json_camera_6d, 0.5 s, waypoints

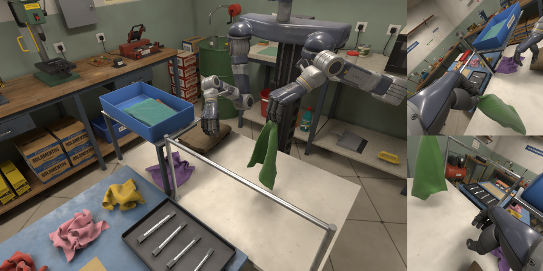R 62 -18 1138, 23 90 38, -30 43 -85, 35, tips 15 22 124, 21 72 125, 4 72 125, -13 73 122, -28 75 109. L 247 -66 853, -14 82 56, 97 2 22, 0, tips 15 -40 125, 22 -50 126, 4 -49 126, -12 -47 122, -28 -49 109. Base. Camera 845, -5 -81 -58
{"right": {"position": [0.062, -0.018, 1.138], "rotation": [0.927, -0.079, -0.366, -0.298, 0.435, -0.850], "gripper": 0.035, "thumb": [0.015, 0.022, 0.124], "index": [0.021, 0.072, 0.125], "middle": [0.004, 0.072, 0.125], "ring": [-0.013, 0.073, 0.122], "little": [-0.028, 0.075, 0.109]}, "left": {"position": [0.247, -0.066, 0.853], "rotation": [-0.174, -0.573, 0.801, 0.975, 0.017, 0.224], "gripper": 0.000, "thumb": [0.015, -0.040, 0.125], "index": [0.022, -0.050, 0.126], "middle": [0.004, -0.049, 0.126], "ring": [-0.012, -0.047, 0.122], "little": [-0.028, -0.049, 0.109]}, "base": [0.000, 0.000, 0.000]}

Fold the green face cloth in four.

{"right": {"position": [0.071, -0.015, 1.120], "rotation": [0.800, -0.256, -0.542, -0.400, 0.446, -0.801], "gripper": 0.036, "thumb": [0.015, 0.021, 0.124], "index": [0.021, 0.072, 0.125], "middle": [0.004, 0.073, 0.125], "ring": [-0.013, 0.073, 0.122], "little": [-0.028, 0.075, 0.109]}, "left": {"position": [0.242, -0.073, 0.857], "rotation": [0.140, -0.584, 0.799, 0.982, 0.183, -0.038], "gripper": 0.000, "thumb": [0.021, -0.080, 0.101], "index": [0.019, -0.027, 0.114], "middle": [0.005, -0.036, 0.119], "ring": [-0.012, -0.047, 0.122], "little": [-0.027, -0.049, 0.110]}, "base": [0.000, 0.000, 0.000]}
